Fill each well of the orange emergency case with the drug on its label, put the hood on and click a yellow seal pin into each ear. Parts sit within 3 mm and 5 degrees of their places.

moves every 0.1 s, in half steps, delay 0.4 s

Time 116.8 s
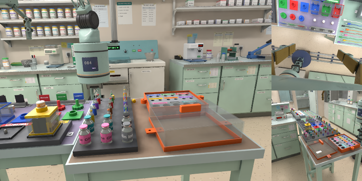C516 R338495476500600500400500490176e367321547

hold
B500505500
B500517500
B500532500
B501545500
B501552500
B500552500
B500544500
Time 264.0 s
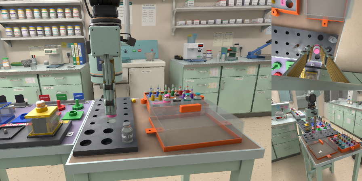C516 R480551382499600498509498400030e461402480

R574490585
R577490580
R578492571
R576496559
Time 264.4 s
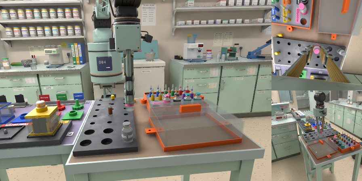C516 R494549400499600498509498400030e470389489

R562510537
R547524516
R526534502
R512530498
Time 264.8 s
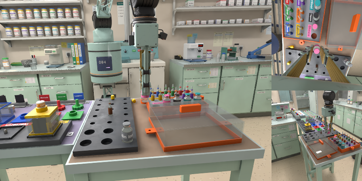C516 R510547416499600498509499400030e480380497

R502518499
hold
hold
hold
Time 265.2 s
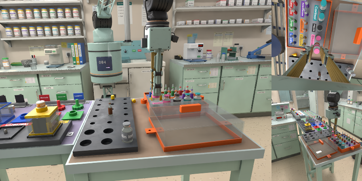C516 R520551422498600501509501400030e488383498

R499508498
R499516498
R499526498
R499530498
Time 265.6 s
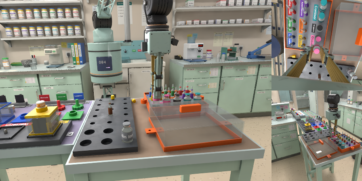C516 R520553421500600500509500400030e488384497

R500528500
R500524500497500499500
hold
hold
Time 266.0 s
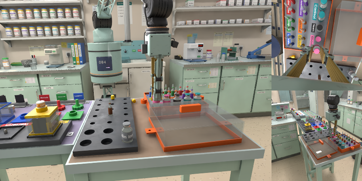C516 R520556421499600500509501400030e488387496

hold
hold
R500500500500500500510
hold
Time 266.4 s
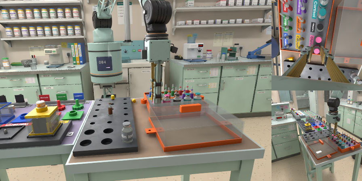C516 R520561421500600499509499400030e488389495

hold
hold
R500498500
R500488500
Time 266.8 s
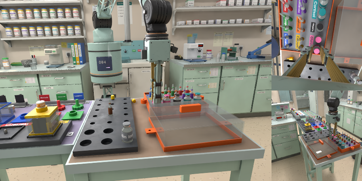C516 R520561421500600500509500400030e488389495

R500470500
R502444499
R504426494500500500493
R517428469500498500500
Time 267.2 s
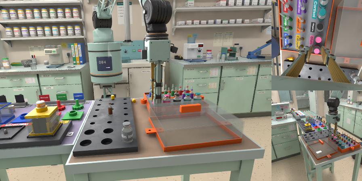C516 R520561421500600500509500400041e488389495

R534446443503496501500
R551474416503496501500
R559492403501496502500
R560502399500496500500
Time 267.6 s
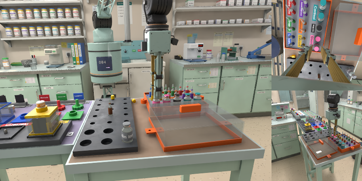C516 R520551421500600499509499400041e487382498

R560504399497496499500
R553504409
R548504421495496497500
R540506435
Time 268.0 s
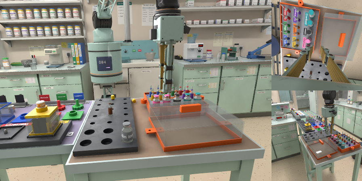C516 R531542403499600501512501401034e492397492

R528506451
R517504469
R510504484
R504504492497498499500
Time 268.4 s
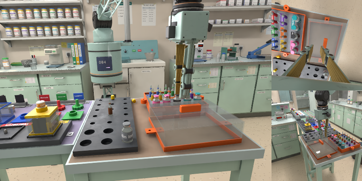C516 R540542388499600502514502401034e495416487

R501500497
hold
R500504500
R500512500
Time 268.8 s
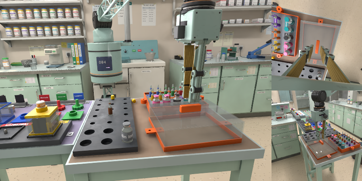C516 R544543381499600501514501401034e497429484

R499524498
R499536498
R499540498
R500534500
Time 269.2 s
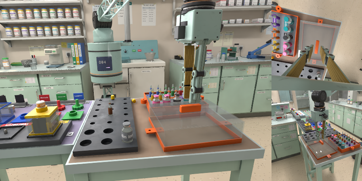C516 R544543381500600500515500401034e497429484

R500520500
hold
hold
hold
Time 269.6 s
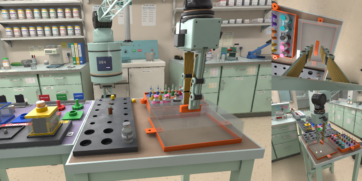C516 R544549380499600500515500401034e497434484

R500500500500500500475
hold
hold
hold
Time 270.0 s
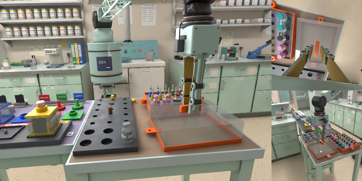C516 R544552380500600500515500401034e497435483

hold
hold
R500494500
R500486500
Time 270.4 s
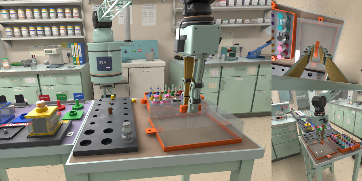C516 R544552380500600500515500401016e497435483

R500466500
R500440500
R500416500
R500404500
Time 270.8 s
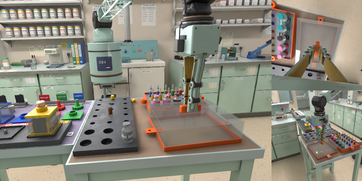C516 R544552380500600500515500401015e497435483

R499408511
R499428530500502500500
R498452553
R498474577500502500500
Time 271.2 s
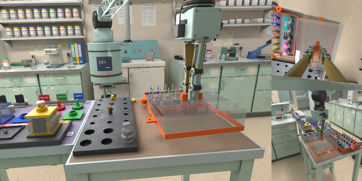C516 R544539380500600500515500401015e496428485

R495488594503502501500
R494496605
R495496607505504503500
R495498607
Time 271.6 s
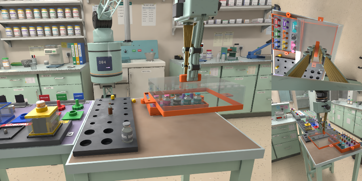C516 R544527387500600498514498401015e495409489

R495500607505504503500
R494500605
R495500602507502502500
R497498594507502502500
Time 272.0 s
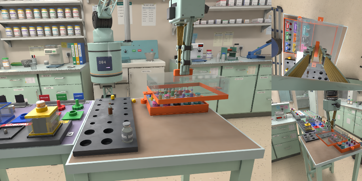C516 R543526408501600497512497401015e495385500

R496500577
R496498552504502501500
R498500532
hold
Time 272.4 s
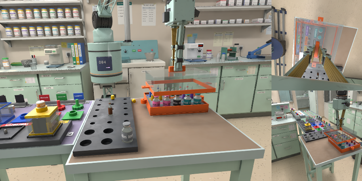C516 R542527430501600498510498401015e496370511

R501498502503500501500
R501498497
hold
R501502502
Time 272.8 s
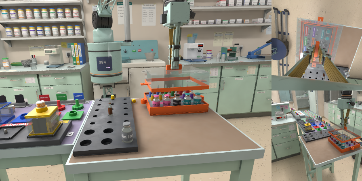C516 R542527440500600499509499400015e497363516

R499510503
R497526503
R496546501497500497500
R498558501494500494500
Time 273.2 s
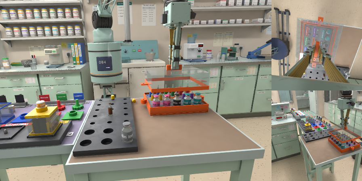C516 R542527440500600500509500400015e497364516

R498548501494500494500
R498530501496500495500
R500516500
R499512503
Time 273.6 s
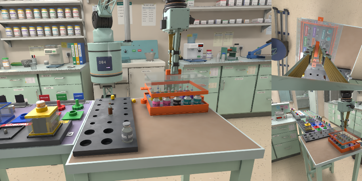C516 R541534440501600499509498400015e498366514

R494508506
R490502509
R491502505
R498504501501500502500
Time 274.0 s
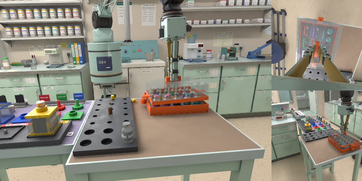C516 R541541440504600496509496400015e498369512

R501512497504500505500
R505516496506500506500
R506518494506500506500
R507514496504500505500
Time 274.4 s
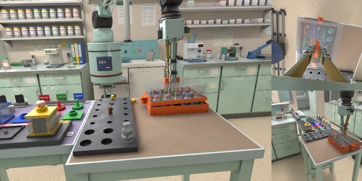C516 R540542441505600495509495401015e497368512

R503508497
R500504500
hold
hold
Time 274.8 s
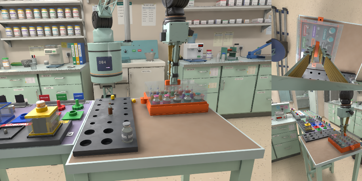C516 R542545440499600501509501400015e501375510

R500504500500500500521
R502500499
R502490499
R500476500500500500514
R494462500
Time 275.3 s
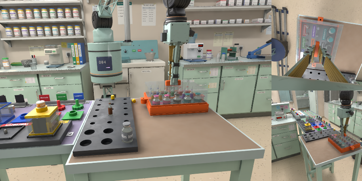C516 R542545440499600500509500400015e501375510

R482460504500502500500
R454468507502508499500
R424480512502512499500
R398492516502514499500
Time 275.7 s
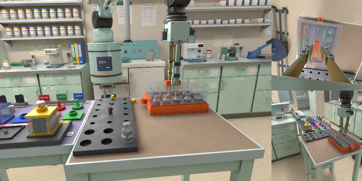C516 R542543440499600500509500400036e500373511

R386496518500514500500
R382500519501512502500
R382502519501512502500
R384506519503512501500
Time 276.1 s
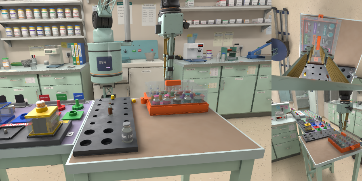C516 R531536441500600500503500400030e491364512

R384508519503514501500
R383516517503516503500
R386524518501518504500
R390536517501520504500
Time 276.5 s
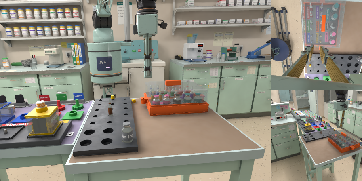C516 R510536445501600499495499400030e481358512

R401550518501520504500
R426568511501514504500
R456578506
R482568504
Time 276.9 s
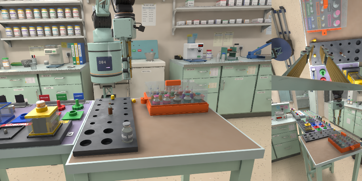C516 R486539449501600499484500401030e467355510

R496546501
R501518502
R500506500
hold
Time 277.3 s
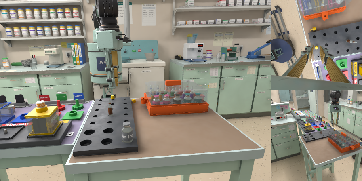C516 R470552452501600500474500403030e458361503

hold
R500508500
R500514500
R500524500
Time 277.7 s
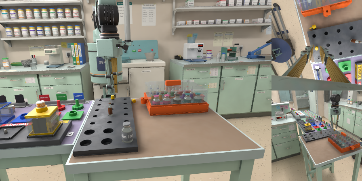C516 R470558452500600500474500403030e459366499

R499528498
R499526498
R500520500
hold
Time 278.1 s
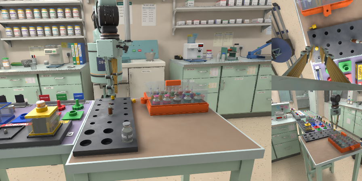C516 R469559452499600500474500403030e459367499

hold
hold
R499500498499500498480
hold
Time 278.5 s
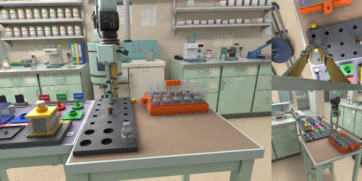C516 R469565452499600500474500403030e460371496

R498500501500500500500
hold
hold
hold
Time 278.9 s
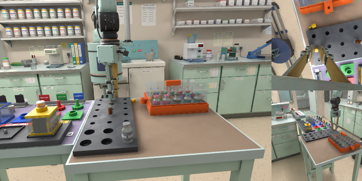C516 R469565452500600500474500403030e460371496

R500498500
R500488500500500500493
R502474499
R504446501
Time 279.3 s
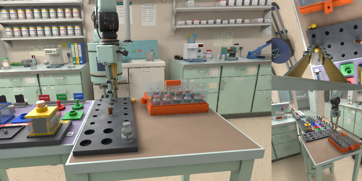C516 R469565452500600500474500403016e460371496

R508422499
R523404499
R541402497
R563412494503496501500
